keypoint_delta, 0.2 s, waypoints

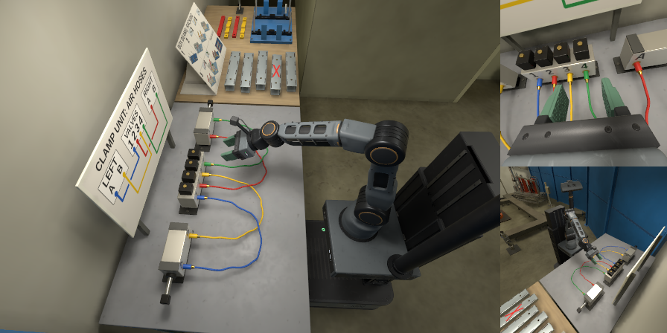R -94 764 600, -86 50 6, 7 0 100, 56. Base. Camera 924, -1 82 57, 100 2 0

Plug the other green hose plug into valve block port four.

R521483498500500495500500504 B500500500
